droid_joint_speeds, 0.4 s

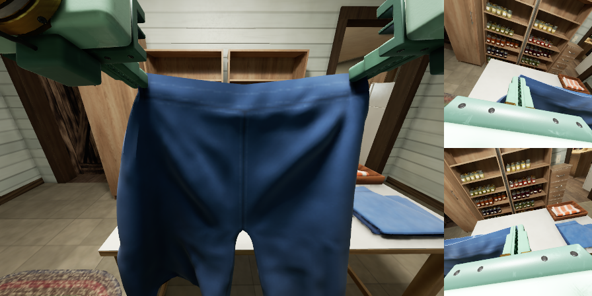R joints 159 51 -81 123 -137 115 31, 451 -205 502, 94 -2 -35, 0 -100 4, 3. L joints 142 33 -62 122 126 -140 -45, 448 124 493, 94 -3 -35, -1 -100 5, 3. Torso joints 218. Base. Head 0 20. Camera 213 0 472, 94 0 -35, 0 -100 0

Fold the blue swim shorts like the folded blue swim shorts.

[-0.04, 0.07, 0.02, 0.08, 0.01, 0.23, -0.30, 0.99, -0.10, 0.01, -0.14, 0.30, -0.02, 0.21, 0.38, 1.00, -0.001, 0.000, 0.000, 0.000, 0.00, 0.00]
